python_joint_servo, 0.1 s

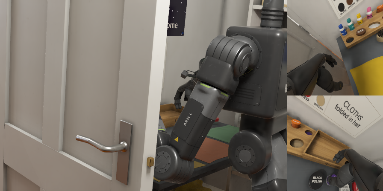R joints 33 62 -40 107 35 -72 59, 480 -376 89, 1 0 -100, 94 -35 1, 53, tips 15 13 125, 24 81 125, 6 81 125, -10 40 66, -21 39 59. L joints 12 18 -10 127 9 -98 22, 417 220 101, 0 0 -100, -100 -7 0, 57, tips 15 -11 124, 24 -83 125, 6 -83 126, -10 -40 66, -21 -39 60. Torso joints 349. Base. Camera -520 1343 537, 57 -80 -20, -80 -59 8
right.servo_j([0.573, 1.077, -0.705, 1.876, 0.606, -1.251, 1.022])
right.gripper.move(0.053)
right.move_thumb(0.015, 0.013, 0.125)
right.move_index(0.024, 0.081, 0.125)
right.move_middle(0.006, 0.081, 0.125)
right.move_ring(-0.010, 0.040, 0.066)
right.move_little(-0.021, 0.039, 0.059)
left.servo_j([0.207, 0.320, -0.177, 2.208, 0.165, -1.711, 0.383])
left.gripper.move(0.057)
left.move_thumb(0.015, -0.011, 0.124)
left.move_index(0.024, -0.083, 0.125)
left.move_middle(0.006, -0.083, 0.126)
left.move_ring(-0.010, -0.040, 0.066)
left.move_little(-0.021, -0.039, 0.060)
torso.move(0.349)
base.move(0.000, 0.000, 0.000)

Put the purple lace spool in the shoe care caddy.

right.servo_j([0.472, 1.165, -0.688, 1.902, 0.600, -1.179, 1.101])
right.move_middle(0.006, 0.081, 0.126)
right.move_little(-0.021, 0.040, 0.059)
left.servo_j([0.208, 0.320, -0.177, 2.208, 0.165, -1.712, 0.383])
